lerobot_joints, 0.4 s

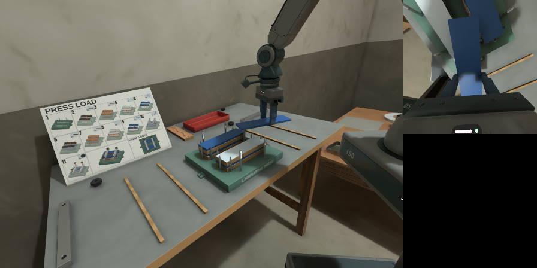R joints 36 21 -3 126 1 33 -60, 367 -247 139, -1 0 -100, 34 -94 0, 54. Torso joints 585. Base. Camera 507 437 404, 16 -90 -42, -99 -13 -10
{"j1.pos": 36.5, "j2.pos": 21.3, "j3.pos": -2.6, "j4.pos": 125.8, "j5.pos": 1.4, "j6.pos": 33.3, "j7.pos": -59.7, "grip.pos": 49, "t1.pos": 584.7, "forward.pos": 0.0, "left.pos": 0.0, "turn_left.pos": 0.0}

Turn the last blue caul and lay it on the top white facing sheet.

{"j1.pos": 27.6, "j2.pos": 24.1, "j3.pos": 2.8, "j4.pos": 121.4, "j5.pos": -1.8, "j6.pos": 35.1, "j7.pos": -59.5, "grip.pos": 39, "t1.pos": 584.7, "forward.pos": 0.0, "left.pos": 0.0, "turn_left.pos": 0.0}
